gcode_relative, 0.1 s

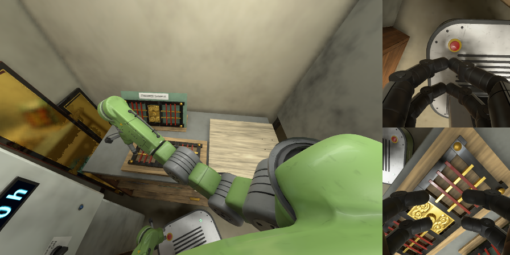R 517 95 942, 1 0 -100, 97 25 1, 35, tips 19 -26 131, 18 25 131, -18 25 131, -18 -25 131. L 159 157 492, 0 0 -100, 0 -100 0, 0, tips 18 9 146, 18 -4 146, -18 -6 146, -18 7 146. Base. Head -22 50. Camera 103 -28 1497, 59 -24 -77, -38 -92 0

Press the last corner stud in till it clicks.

T1 G91 G1 X-0.6 Y-2.2 Z1.9 A0.2 B-0.1 C-1.5 S45.3
T1 M100 (thumb) 0.0 -5.0 1.8
T1 M100 (index) 0.0 5.4 2.5
T1 M100 (middle) 0.0 6.3 2.6
T1 M100 (ring) 0.0 -5.4 2.4
